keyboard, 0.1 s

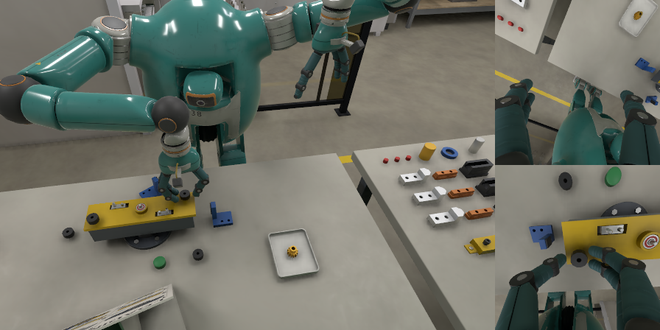R -143 594 500, 0 100 1, -99 0 -16, 33, tips 0 -25 146, 12 24 146, -12 24 146. L 188 396 689, 0 100 -1, -81 -1 -59, 126, tips 0 75 145, 12 -74 147, -12 -74 147. Base. Camera 1548, 1 70 71, 100 -2 0

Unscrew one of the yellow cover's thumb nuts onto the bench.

R> e12
